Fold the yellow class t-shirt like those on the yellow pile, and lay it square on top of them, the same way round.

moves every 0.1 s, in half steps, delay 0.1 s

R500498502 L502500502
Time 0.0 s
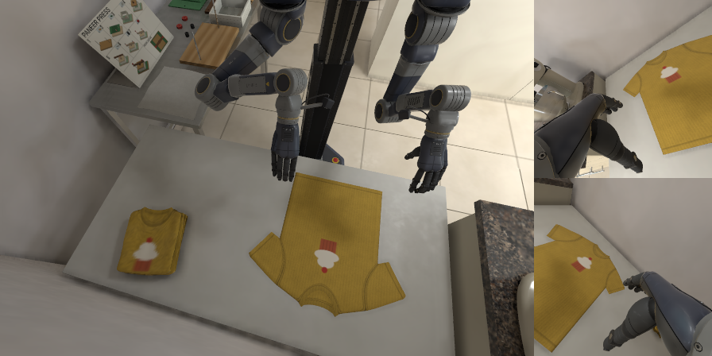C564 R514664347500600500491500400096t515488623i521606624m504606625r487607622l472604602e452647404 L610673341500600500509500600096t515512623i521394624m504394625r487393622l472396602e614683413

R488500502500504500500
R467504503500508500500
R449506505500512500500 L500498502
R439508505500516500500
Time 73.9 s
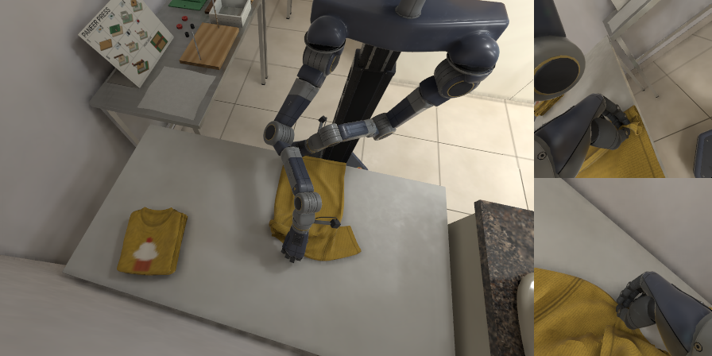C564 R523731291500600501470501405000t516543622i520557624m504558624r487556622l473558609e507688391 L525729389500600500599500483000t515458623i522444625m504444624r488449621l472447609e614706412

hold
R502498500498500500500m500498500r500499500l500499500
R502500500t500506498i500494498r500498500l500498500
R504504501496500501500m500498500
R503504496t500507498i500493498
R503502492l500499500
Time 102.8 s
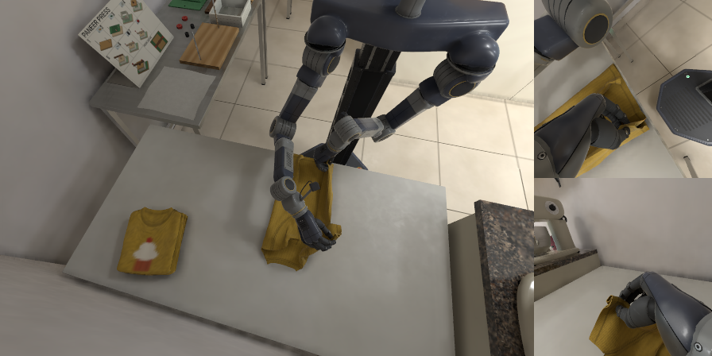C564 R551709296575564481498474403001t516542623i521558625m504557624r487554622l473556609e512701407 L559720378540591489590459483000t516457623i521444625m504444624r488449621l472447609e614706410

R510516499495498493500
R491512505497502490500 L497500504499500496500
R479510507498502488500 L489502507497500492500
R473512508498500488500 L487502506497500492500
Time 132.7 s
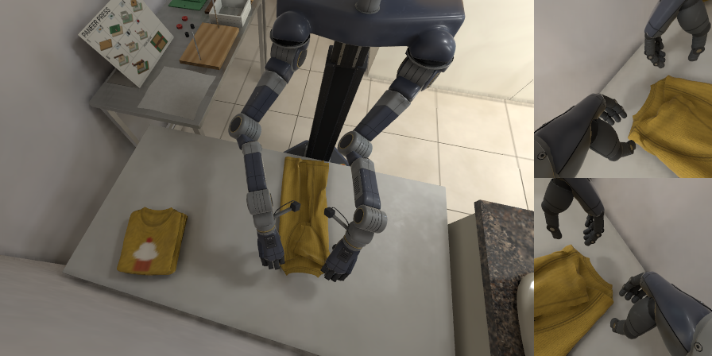C564 R503718287503600502520502402044t515517624i521576625m504577625r487577622l473579609e479674386 L548717279499600502553499585045t515483624i521423626m504423625r488423622l472421609e575684373

R520530477505526495500 L495532495505488505500
R517526482505522495500e525488477 L494528497503490505500
R509526491503514496500 L498528500
R502528498 L500526502
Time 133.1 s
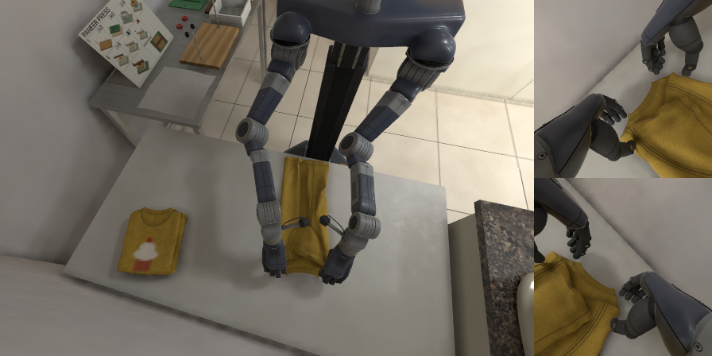C564 R507724282508599505504505400044t515517624i521576625m504577625r487577622l473579609e484673382 L546724278496600506547497588045t515483624i521423626m504423625r488423622l472421609e575684372

R502526502 L502524502e500500500
R501520504 L502522502
R501514504 L500516502
R502510502 L502512502
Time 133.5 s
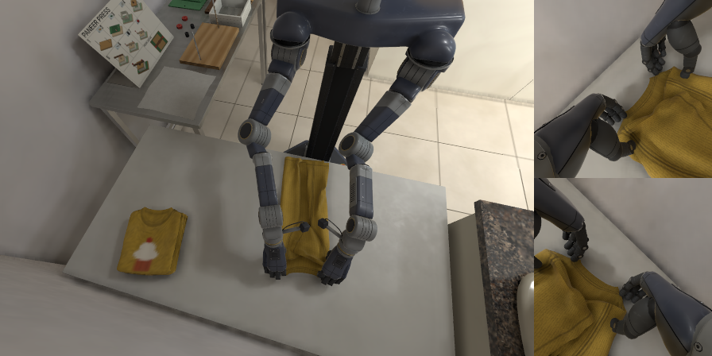C564 R507730282509599505501505400044t515517624i521576625m504577625r487577622l473579609e486675382 L546730278496600506546497588045t515483624i521423626m504423625r488423622l472421609e576685373

R502506502 L502506502
Rr500497500l500497500 Li500501500r500503500l500503500
Rt500506499i500498500m500499500r500494500l500494500 L501506504t500495500i500503500m500501500r500506500l500506500
R501502504500500500500t500511499i500495500m500498500 Lt500490498i500506499m500503499
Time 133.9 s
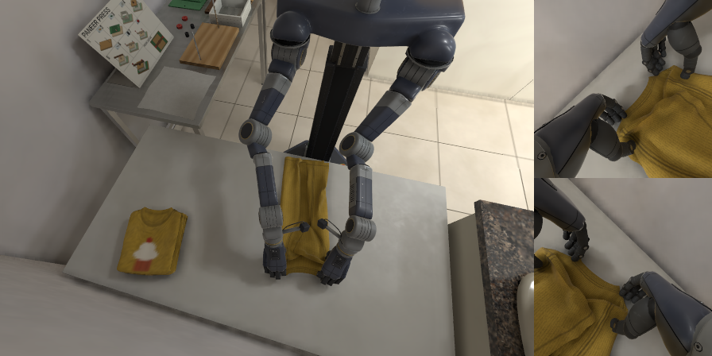C564 R507731282509599505501505400044t515517624i521576625m504576625r487575622l473577609e486675382 L546731277495600506546497589044t515483624i521424626m504423625r488425622l472423609e576685373

R501502506t501513498i500494499m500497500 L503506507498500500500t501486498i500507499m500504499
R501502506498500500500t501511498i500494499m500496500r500498500l500498500 Lt501487498i500506499m500504500r500502500l500502500
Rt500508498i500495499m500495499r500497500l500497500 L501504504498500502500i500504500m500503500r500502500l500503500
R499502504t500506499i500496500m500496500r500497500l500496500 L499504504t500494499i500504500m500503500r500504500l500504500
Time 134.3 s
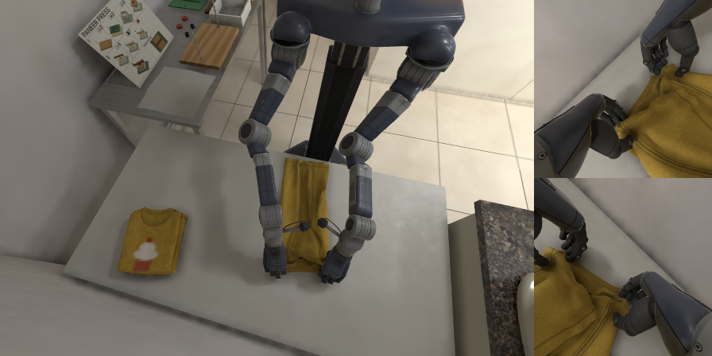C564 R508731282509600504501504400028t516529623i521570624m504573625r487571622l473573609e485676383 L547731278496600505546498589028t516472623i521431625m504427624r488429622l472427609e576685374

R499502504498500500500t500505499i500496500m500497500r500497500l500496500 L501504504t500495499i500505499m500504499r500504500l500504500
R501500506m500498500r500497500 L501504506498500502500t500495499m500504500r500504500l500503500
R501500506498500502500t500504500i500496500m500497500r500497500l500497500 Li499504500r500503500l500503500
R501500504m500497500r500497500 L501502506t500497500m500502500
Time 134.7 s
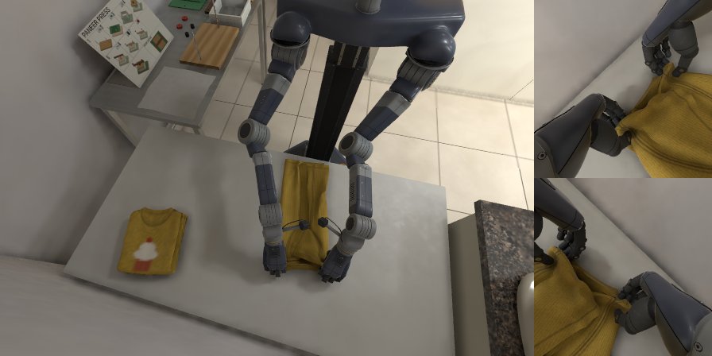C564 R508731283509600502501502400017t516535622i521566624m504568624r487566622l472568609e484677384 L546731278494600503546500589016t516465621i521436624m504432624r488434622l472432609e576687375

R501500504498500500500t500503500i500496500m500497500r500497500l500497500 L501502506498500500500t500497500i500503500m500502500r500502500l500502500
Rt500504499i500496499m500497500r500497500l500497500 Lt500497500i500503499m500503500r500503500l500503500
R501500504t500505499i499496499m500497500r500497500l500497500 L501502504t500497500i500504499m500503500
R501500504498502500500i499496499 L501504506498500502500t500496499r500502500l500503500
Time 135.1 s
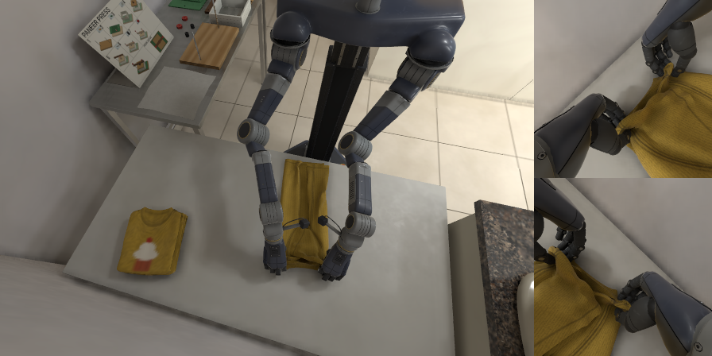C564 R508731283509600501501501400011t516537622i521563624m504564624r487563622l472564609e484678385 L547731279494600502546501589012t516463622i521438624m504435624r488437622l472435609e576687376

R501500504t500504499m500498500r500498500l500498500 Li500504499m500502499r500502500
R501500504498500500500t500504499i500497499m500498500 L501502506r500502500l500502500
R501502504i500496499r500498500l500498500 Lm500502500
R501500504498500502500 L501502506498500502500
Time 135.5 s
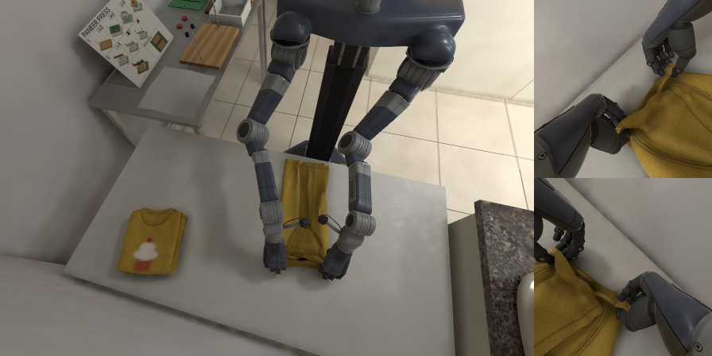C564 R508731284509600500501500400007t516539622i521561624m504562624r487560622l472562609e483679386 L547731279493600501546502589008t516461621i521439624m504437624r488440622l472438609e576688377

Rt500504499m500499500
Rl500499500 Lt500497500r500501500
R500498502m500498500r500499500 L502500502i500503500
Ri500496499 Li500504500m500501500l501501500
Rt500504499 Lt500497499m500502499r500501500
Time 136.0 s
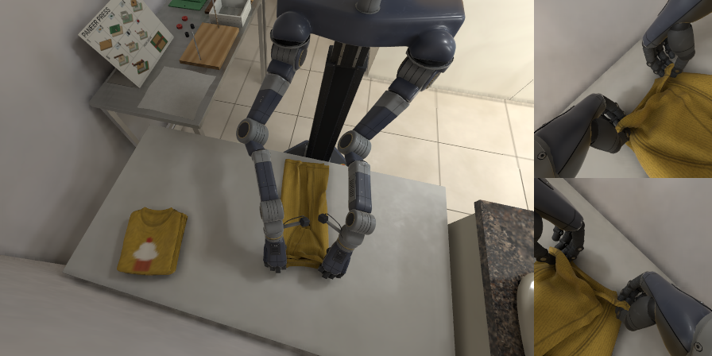C564 R508731284508600499501499400006t516540622i521561624m504561624r488559622l472560609e483679386 L547731280493600500546503589006t516460621i521439624m504437624r488441622l472439609e576689378

Rr500499500l500499500 L502500502t500496499i500505499m500503500r500502500l500502500
Ri500495499
Rt500504499m500498499
Lt500495499i500505498m500502499r500502500l500502500
Rt500505499r500499500l500499500 Lm500503499
Ri500495499 Li500506498
hold
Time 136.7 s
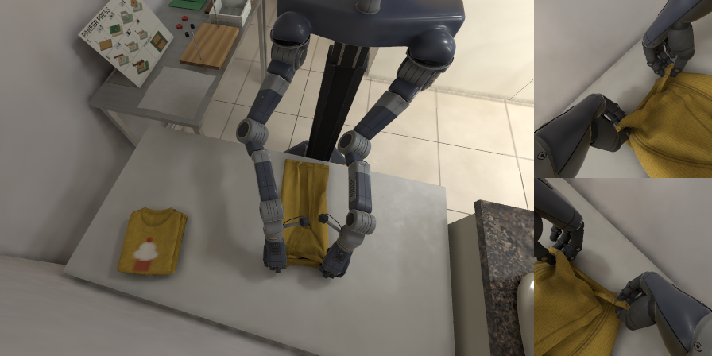C564 R508731284508600499501499400004t516541622i521560624m504560624r488557622l472559609e483679387 L547731280493600500546503589004t516459622i521441625m504440625r488444622l472442609e576689378

Rt500505498m500498500r500499500 Lr500501500
Ri499494499l500499500 Lt500495498
R501492504t500506498 L501492504
R501482506498500500500m500498499r500499500 L501482508
R501472508496500499500i500494498m500497499l501499500 L501472510498500500500
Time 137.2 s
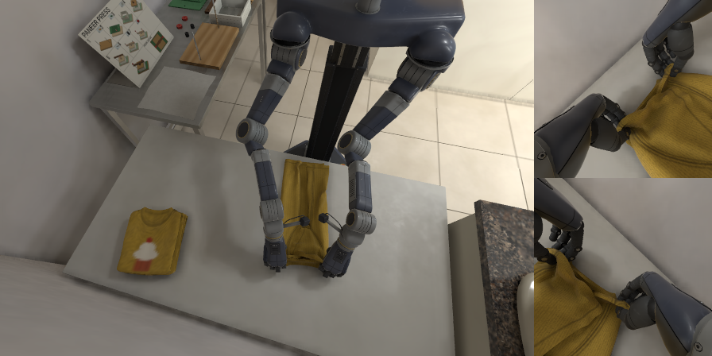C564 R508729284509600499501499400003t516541622i520559625m504559625r488556622l472558609e482679387 L547729281493600500546503589003t517459622i522441625m504440625r488445622l472442609e576689379

R502466512496500499500r500499500 L502464512494500499500
R504460517494500501500l500499500 L504462517494500501500
R503460521494500501500t501507498 L503460519494500501500
R503462523494500501500r500499500 L503460521494500501500
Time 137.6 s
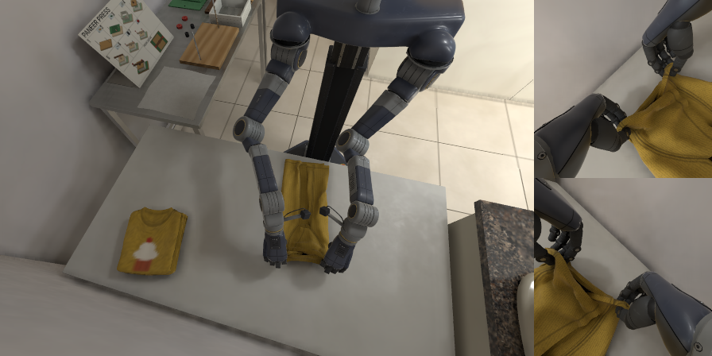C564 R508722287508600495501495400002t516541622i521558625m504558624r488555622l472557609e479680389 L547722283493600497546506589003t517459622i522441625m504440624r488445622l472442609e575690381

R505464525494500501500e481502518 L503462523492500501500
R505464525494500501500l500499500 L503466525494500501500
R503466525494500501500i500494498 L504468527494500501500
R505474525496498499500 L505472525
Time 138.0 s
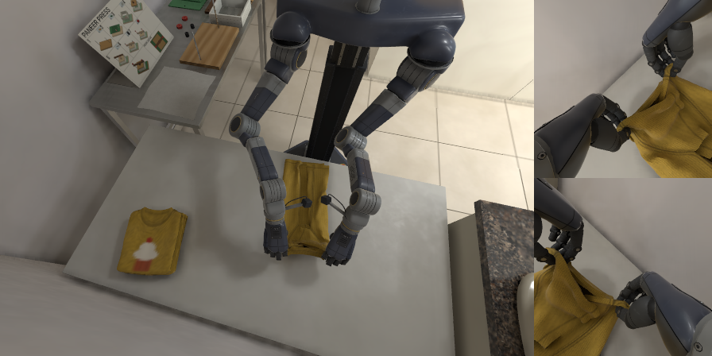C564 R508713292507599489500489401002t516541623i521558625m504558624r488554622l472556609e475682395 L547713288492599490546512588003t516459622i522441625m504440624r488445622l472442609e575693387

R505480523496498499500 L503478521496500499500
R502486514 L502486512
hold
hold
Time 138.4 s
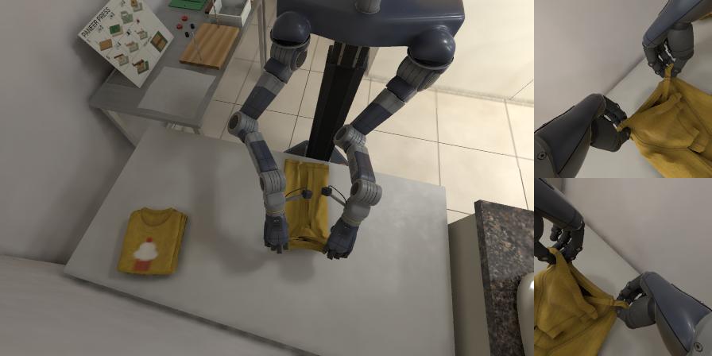C564 R509711295508599487501487401002t516541623i521558625m504558624r488554622l472555609e473683398 L548710291492599488546514588003t516459622i522441625m504440624r488445622l472442609e575694389

R502498500
L504498503
hold
R502496500
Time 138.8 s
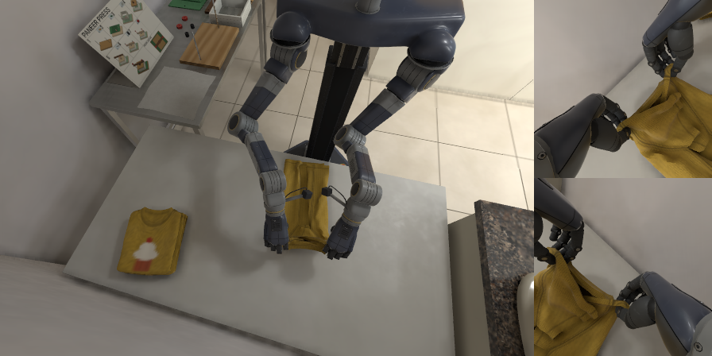C564 R509711295508599487501487401002t516541623i521558625m504558624r488554622l472555609e473683397 L548710291492599488546514588003t516459622i522441625m504440624r488445622l472442609e575694389

hold
hold
hold
R502498502e510510499
Re528526502 Le494496499
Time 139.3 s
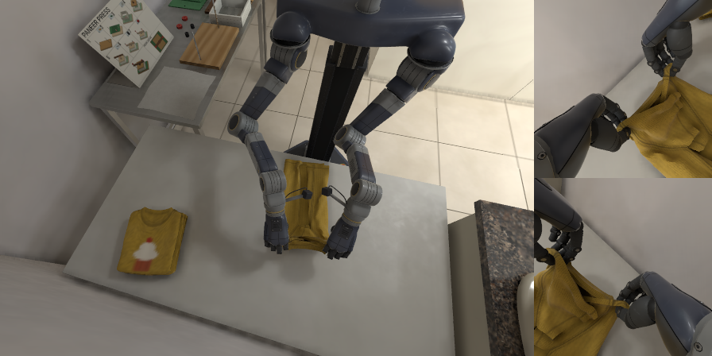C564 R509710295508599487501487401002t516541623i521558625m504558624r488554622l472555609e474683397 L548710291492599489546514588003t516459622i522441625m504440624r488445622l472442609e575694389

Re540534502
Re542532500
Re542528500
Re545524498
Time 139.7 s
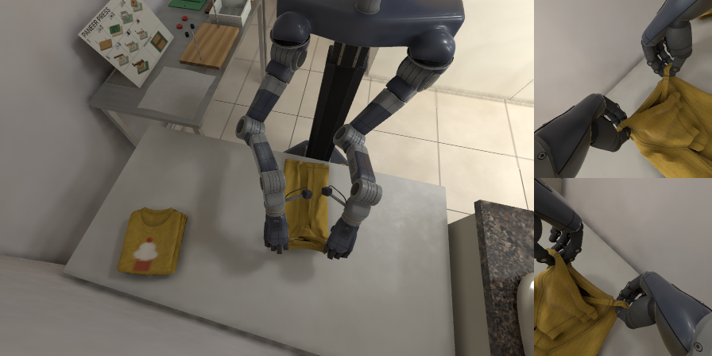C564 R509710295508599487501487401002t516541623i521558625m504558624r488554622l472555609e481689398 L548710291492599489546514588003t516459622i522441625m504440624r488445622l472442609e575694389

Re545522498
Re543520498
Re543516496
R502496502498500502500e539514497 L501498504
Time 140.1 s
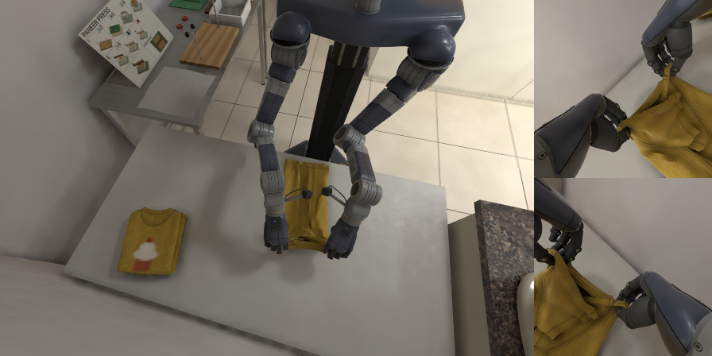C564 R509710295508599487501487401002t516541623i521558625m504558624r488554622l472555609e493695397 L548710291492599489546514588003t516459622i522441625m504440624r488445622l472442609e575694389

R502488512496500501500e523512505 L503488510496502501500
R501478522494500501500 L503478521493502503500
R502472529492498499500 L506472529493500503500
R502470531490496499500 L506470531492500503500
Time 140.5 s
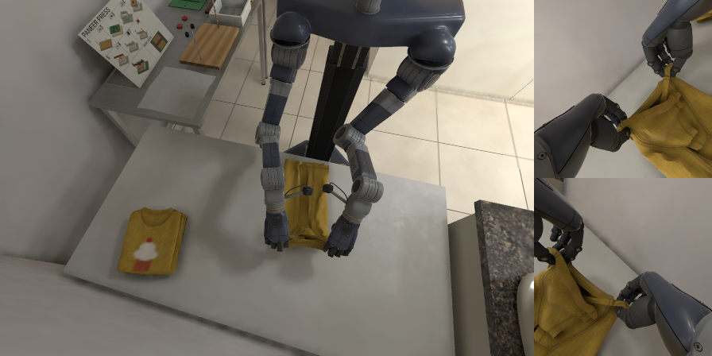C564 R509708297507599485501484401002t516541623i521558625m504558624r488554622l472555609e496698399 L548708293491599486546517587003t516459622i522441625m504440624r488445622l472442609e575695391

R501470533490496501500 L505470533490500503500
R503468537490496501500 L507468535490500503500
R504466541490496501500 L507466539490500503500
R504464543488498500500 L506464543490500503500
